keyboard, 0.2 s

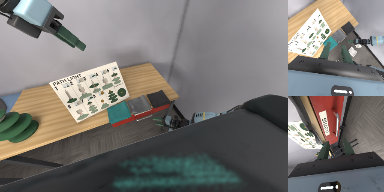R 89 674 341, -83 41 39, 33 91 -25, 42. L -206 114 310, 28 83 49, 87 1 -50, 35. Base. Head -17 49. Camera 1433, 0 75 66, 100 0 0

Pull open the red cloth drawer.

R> d4 f9 w5 k1 e4 j5
